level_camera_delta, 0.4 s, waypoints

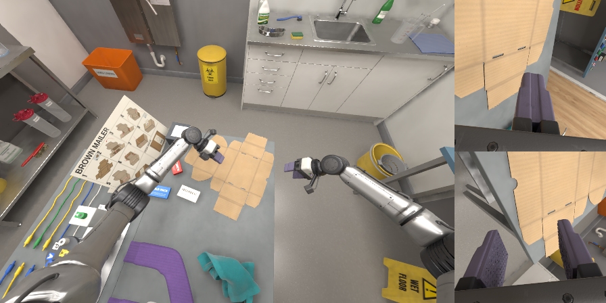R 289 659 268, -59 78 19, -75 -62 23, 56. L -32 663 329, 70 64 -32, 58 -77 -27, 0. Base. Camera 803, 0 87 49, 100 0 0

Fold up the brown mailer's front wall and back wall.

R500565500 L500565500500500500501 B500500500
